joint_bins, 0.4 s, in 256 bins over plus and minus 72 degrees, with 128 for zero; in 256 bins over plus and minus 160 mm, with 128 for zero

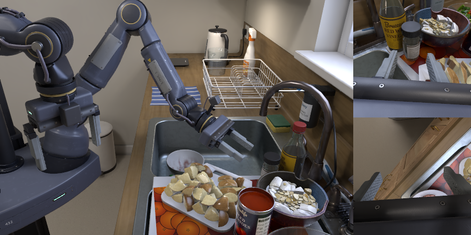R joints -54 29 -12 84 -9 82 45, 376 39 406, 0 0 -100, 0 100 0, 110. L joints 53 23 18 115 145 31 -8, 534 462 275, 92 15 -37, 12 -99 -8, 51. Torso joints 533. Camera 877 -165 735, -62 64 -45, 72 70 0

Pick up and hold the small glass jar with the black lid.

128 128 128 128 128 128 128 255 126 131 127 128 136 131 128 119 128
